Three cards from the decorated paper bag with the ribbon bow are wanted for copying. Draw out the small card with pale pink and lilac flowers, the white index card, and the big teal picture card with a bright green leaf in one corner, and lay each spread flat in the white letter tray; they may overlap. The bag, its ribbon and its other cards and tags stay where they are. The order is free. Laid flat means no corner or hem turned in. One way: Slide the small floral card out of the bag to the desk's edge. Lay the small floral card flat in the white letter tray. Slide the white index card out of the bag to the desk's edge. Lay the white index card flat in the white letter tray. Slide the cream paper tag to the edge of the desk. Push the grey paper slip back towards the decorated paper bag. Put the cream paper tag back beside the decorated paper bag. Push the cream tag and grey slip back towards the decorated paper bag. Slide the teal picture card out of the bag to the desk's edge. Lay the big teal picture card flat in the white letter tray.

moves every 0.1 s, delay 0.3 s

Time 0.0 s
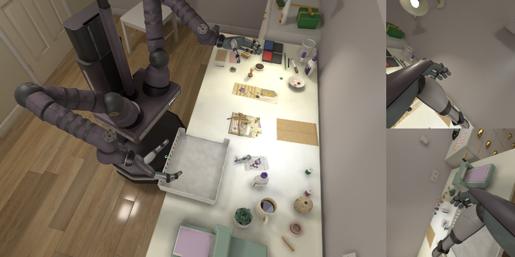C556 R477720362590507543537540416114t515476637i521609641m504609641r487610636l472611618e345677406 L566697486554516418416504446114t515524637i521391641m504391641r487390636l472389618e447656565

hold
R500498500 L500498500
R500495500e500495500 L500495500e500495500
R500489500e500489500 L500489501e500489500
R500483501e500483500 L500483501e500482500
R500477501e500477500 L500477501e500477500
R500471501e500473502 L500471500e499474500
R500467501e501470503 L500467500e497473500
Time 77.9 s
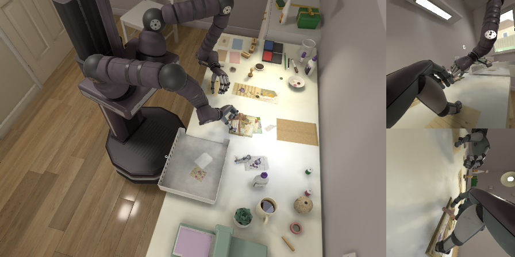C556 R556779446571569484523499597064t514487639i515598640m507535580r491532570l478532562e479656408 L534775498489560421445563555048t515488639i521425641m504425641r488425636l472423621e537669548

L472500506500511500500e501503497
L482500504t498506500e502502494
Le501503497
Rt502502500i500497500m500500499 Lt498508501
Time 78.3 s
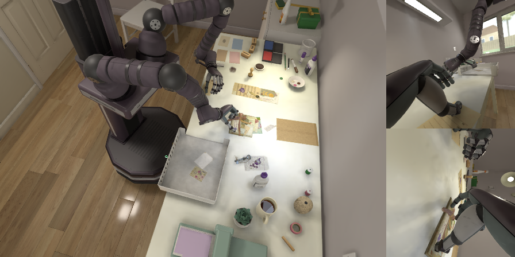C556 R556779446571569484522500597064t515487640i515597641m507535580r491532570l478532562e479656408 L522775499478560423454563562048t516489639i521425641m504425641r488425636l472423621e537670547

R497503499t501507501i500492500m500500497r500500497l500500498 Lt498506501
Rt501512502i500487500m500500496r500500496l500500497
Rt502510501i501490500m500500496 L497501500t498506500
Rt502507501i501494500m500500496r500501496l500501497 L495501500500503500500
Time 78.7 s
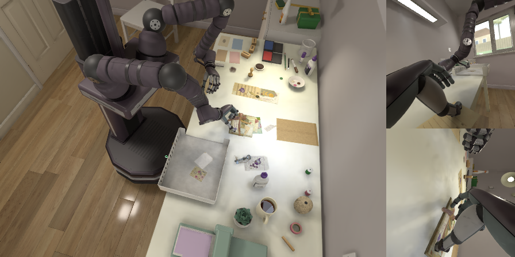C556 R556779446571569484522500597064t515487640i515597641m507535580r491532570l478532562e479656408 L518775500473560424458563565049t515489639i521425641m504425641r488425636l472423621e538670546

Rt503502500i501497500m500500496l500501497 L492501501500507500500t499506499
Rm500500496r500501497l500501497 L489500502500510499500
Rt503500500i501498500l500501498 L488500503500512499500
Rm500500501r500500501l500501500 L490500502500510500500
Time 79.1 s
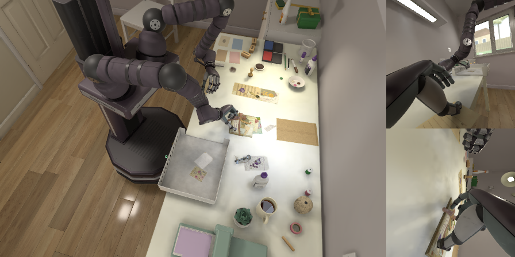C556 R556779446571569484523500597055t512493640i514592641m507535575r491533565l478532559e479656408 L518775500473560425458563565048t515488639i521425641m504425641r488425636l472423621e538670546

Ri501499500m500500503l500500502 Lt499505500
Rm500500503r500499503l500499503 L498493499500502500500
Rm500500503 L504483497500498500500
Rt503499499r500499502l500499502 L517475491500493500500t499505499
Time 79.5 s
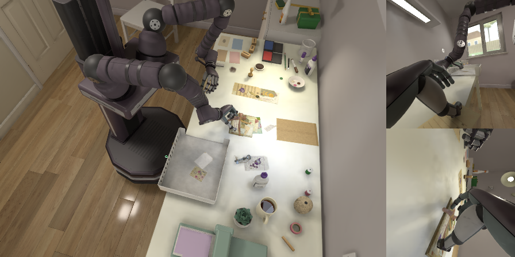C556 R556779446571569484523500597056t512493640i514592640m507535571r491534563l478534556e479656408 L515775501465560428466563570049t515490638i521425641m504425641r488425636l472423621e538670545

Rm500500502r500500502 L532473484500487500500t500499501
Rm500500502 L544474478500483500500t501497501
Rt503501500i501498500l500500501 L550475475500480500500e496473492
Rr500500501 L552476474500479499500t500498500e497476488
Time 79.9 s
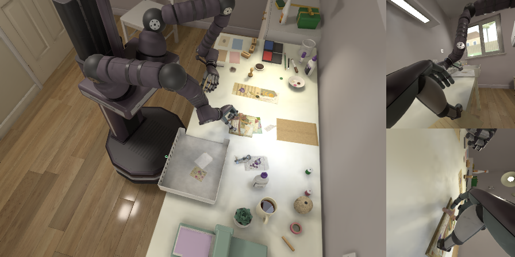C556 R556779446571569484523500597056t512493640i514592640m507535575r491533566l478533559e479656408 L516771500465560428465563569054t514494638i521425641m504425641r488425636l472423621e538666544

Rm500500501 L552478473500479499500t500499500e497477488
Ri501497501 L552482471500480499500
L552486470500482500500
L553491468500484500500
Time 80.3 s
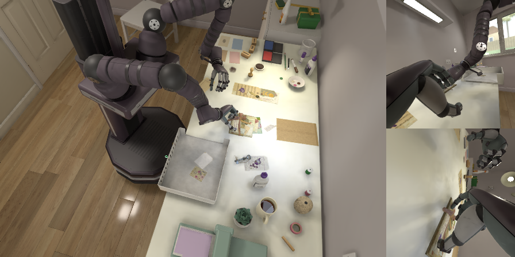C556 R556780446571569484523499597056t512493639i514592640m507535577r491533567l478532561e479656408 L532763492480560423452563561051t515491639i521425641m504425641r488425636l472423621e536657542

Ri501497500 L554495467500486500500
L555498466500487499500
L554500465500487499500
Rr500500501 L554501465501487499500e504507476
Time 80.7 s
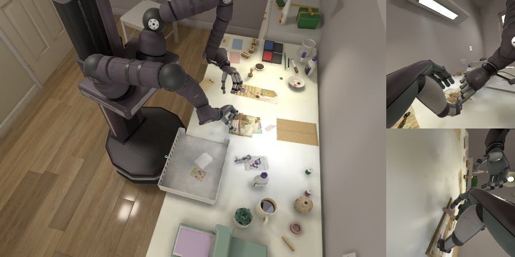C556 R556779446571569484523499597056t512493639i514592641m507535578r491533568l478532561e479656408 L550758482497560420440563550050t515491639i521425641m504425641r488425636l472423621e536651538

L554502464501487500500e504508474
L554502464501487500500e504510474
L554503464500487499500e505514475
L553505465500488499500
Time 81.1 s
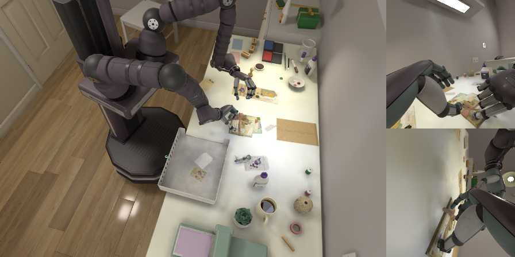C556 R556780446571569484523499597056t512493639i514592640m507535578r491533568l478532561e479656408 L569758471508560420434563541050t515491639i521425641m504425641r488425636l472423621e536652532

L550508465500488499500
L545511466501490500500
L538514469501492500500
L533517472501494499500
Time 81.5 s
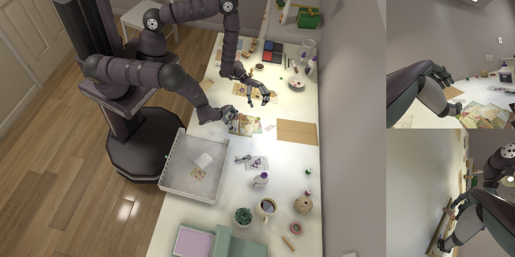C556 R556779446571569484523499597056t512493639i514592640m507535578r491533569l478532561e479656408 L585759460518560422429563532050t515491639i521425641m504425641r488425636l472423621e538656524

L530520472501495499500
L529522472501496499500
L528523472500496500500
L521518479500496500500
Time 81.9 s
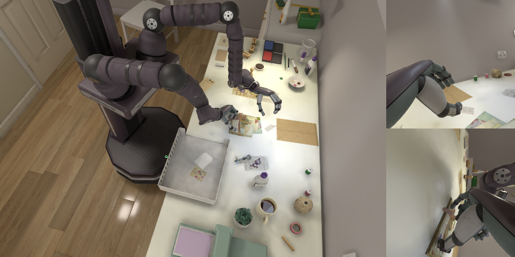C556 R556780446571569484523500597056t512493639i514592640m507535578r491533569l478532561e479656408 L601763449526560424426563524050t515491639i521425641m504425641r488425636l472423621e539664517

hold
L504503495
L500500498
hold
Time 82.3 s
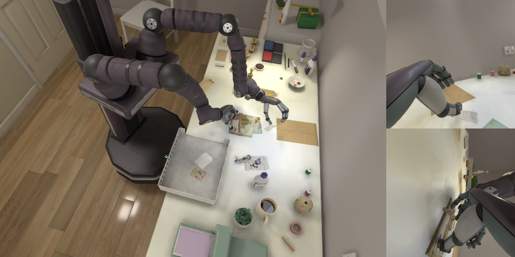C556 R556780446571569484523499597056t512493639i514592640m507535578r491533569l478532561e479656408 L611771440529560426425562521050t515491639i521425641m504425641r488425636l472423621e539675510

hold
R498490499 L499502501
R498480499 L499505501
R498479500 L499508502
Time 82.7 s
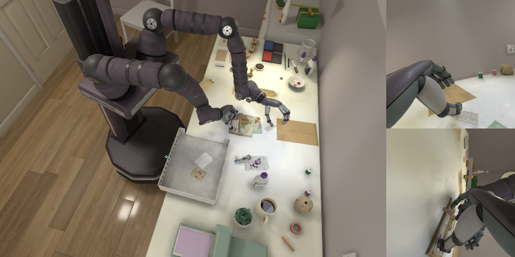C556 R556780446571569484523499597056t512493639i514592640m507535578r491533569l478532561e479656408 L612772438530560426425563520050t515491639i521425641m504425641r488425636l472423621e539676509

Rt501501500 L498508502
Rt500493500i500507500m500500502r500499501l500499502
L499502500500502499500
Rt500494500i500506500 L498501494500508499500
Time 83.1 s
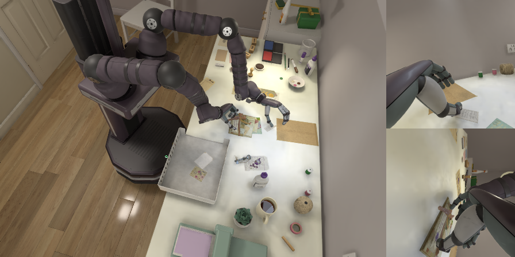C556 R556775446570569484523500597054t515494639i515590641m507535578r491533569l478532561e478652408 L612773439530560426425563520050t515491639i521425641m504425641r488425636l472423621e539678509

L497500488500515500500
L496500483500521500500
L496500481500523500500t499503501
L496500481500524500500
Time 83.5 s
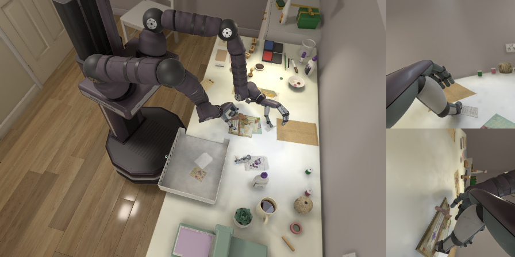C556 R556774446570569484523500597064t515487639i515596641m507535580r491532570l478531563e478651408 L612775439529560425426563522049t516489639i521425641m504425641r488425636l472423621e539680510

L494500481500524500500
L492500482500522500500t498504500
L489501483500519500500
L486501484500516500500t498505500
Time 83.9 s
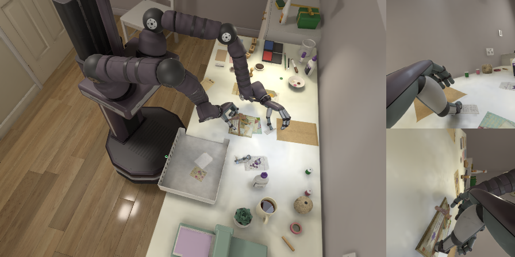C556 R556774446570569484523500597065t515487639i515597641m507535580r491532570l478531563e478651408 L610775433510560421433563540049t516489640i521425641m504425641r488425636l472423621e539686509

L484501485500513500500
L487501489500509500500t499506500
Lt499507500
Lt499507500
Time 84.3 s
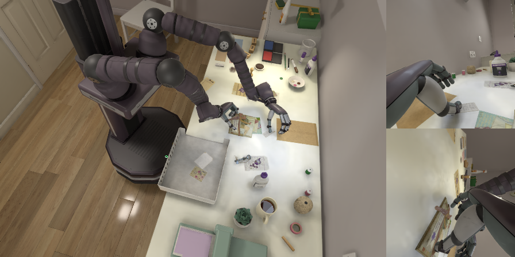C556 R556774446570569484523500597065t515487639i515597641m507535580r491532570l478531563e478651408 L607775427491560421444563554048t515488640i521425641m504425641r488425636l472423621e537695507

Lt499507500
hold
Lt499508501
L500500501499498500500
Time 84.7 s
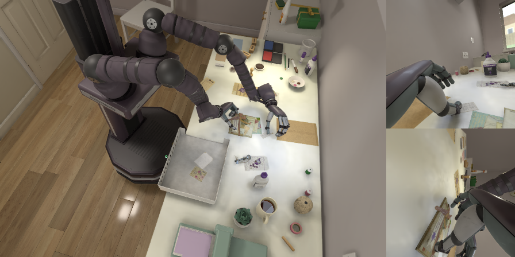C556 R556774446570569484523500597065t515487639i515597641m507535580r491532570l478531563e478651408 L604775425485561422448562559048t515488639i521425641m504425641r488425636l472423621e536697506

L504501505499497500500
L506501508500495500500t499507500
L508502512500494500500
L507501515500494499500t496506499
L505501516500495499500t495505499
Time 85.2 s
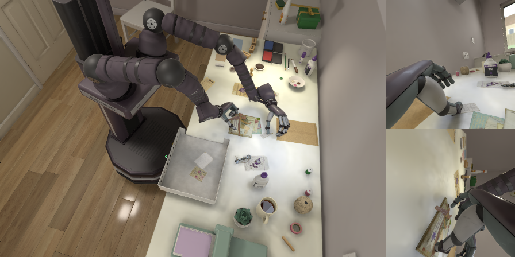C556 R556774446570569484523500597065t515487639i515597641m507535580r491532570l478531563e478651408 L604775425486560421447563557050t517490640i521425641m504425641r488425636l472423621e536697506

L500501514t495504499
R499499499 L494500508t494504499
L488500503500501500500t495504499
L484500499500502500500
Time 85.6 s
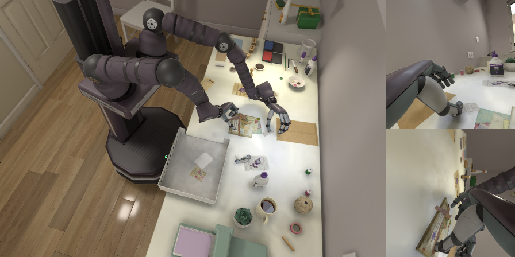C556 R556774446570569484523500597065t515487639i515597641m507535580r491532570l478531563e478651408 L607775429490560421444563554049t518490639i521425641m504425641r488425636l472423621e537696508

R499499500 L485500498t497507500
Lt498508500
Lt498509500
Lt499510500
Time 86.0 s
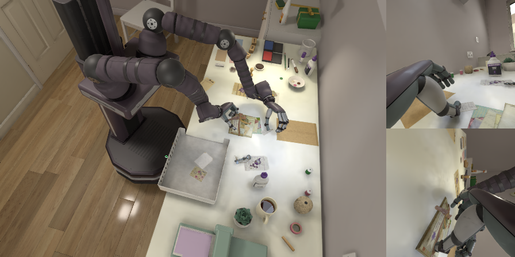C556 R556774446570569484523500597065t515487639i515597641m507535580r491532570l478531563e478651408 L604775431490560421445563555048t514488638i521425641m504425641r488425636l472423621e538692509

Lt499511500
L498502500t500509500
Lt500509499
Lt499510499
hold
